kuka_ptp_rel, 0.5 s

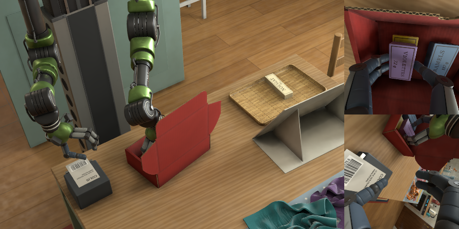R joints 23 -6 113 7 -101 -70, 473 -272 167, 53 53 -66, 40 53 75, 54, tips 0 -36 134, 12 35 135, -12 35 135. L joints -36 32 48 -25 -104 -47, 520 -55 55, 1 -8 -100, -14 99 -9, 48, tips 0 32 145, 12 -32 146, -12 -32 146. Torso joints 753. Base. Camera 1532 -592 1293, -63 38 -68, 57 82 -7

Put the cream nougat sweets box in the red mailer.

R: GRIP(54.7)
L: GRIP(60.9)
L: SET_thumb({thumb_x 0.0, thumb_y 6.6, thumb_z 0.0})
L: SET_index({index_x 0.0, index_y -5.4, index_z 0.0})
L: SET_middle({middle_x 0.0, middle_y -5.4, middle_z 0.0})
